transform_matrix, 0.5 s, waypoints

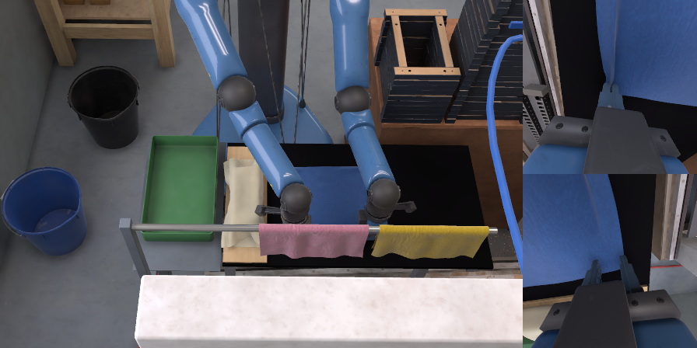R 619 81 14, 0 0 -100, 100 0 0, 36. L 604 299 14, 1 0 -100, -100 1 -1, 2. Base. Camera 1361 -18 1542, -53 1 -85, 0 100 1
right matrix: 0.005 1.000 0.003 0.619 1.000 -0.005 0.002 0.081 0.002 0.003 -1.000 0.014; gripper: 0.036
left matrix: -0.006 -1.000 0.012 0.604 -1.000 0.006 0.000 0.299 -0.001 -0.012 -1.000 0.014; gripper: 0.002
base: 0.000 0.000 0.000

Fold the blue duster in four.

right matrix: 0.006 1.000 0.004 0.619 1.000 -0.006 0.000 0.081 0.000 0.004 -1.000 0.010; gripper: 0.025
left matrix: -0.005 -1.000 0.004 0.604 -1.000 0.005 0.004 0.298 -0.004 -0.004 -1.000 0.011; gripper: 0.000
